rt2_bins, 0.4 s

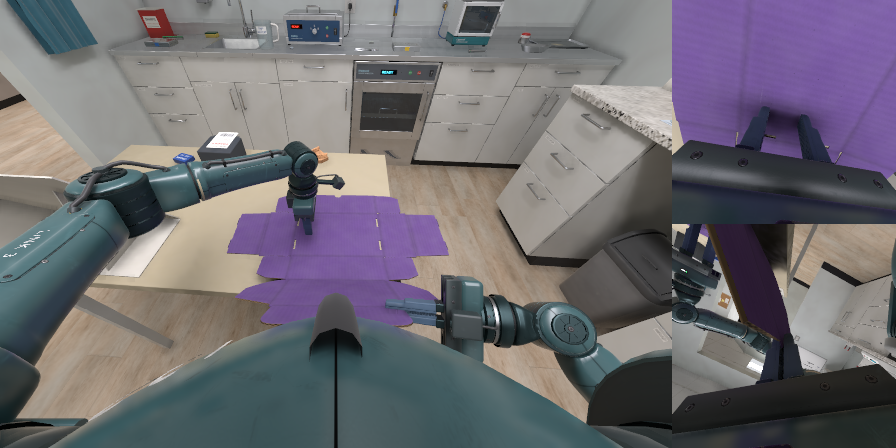R 246 -92 933, 20 96 -21, -77 2 -63, 3. L 531 75 815, 0 -1 -100, -100 1 0, 39. Base. Head 0 49. Camera 106 0 1296, 66 0 -75, 0 -100 0

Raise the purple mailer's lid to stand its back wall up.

0 128 128 128 128 128 128 255 147 127 134 128 128 128 166 128 128 128 128 128
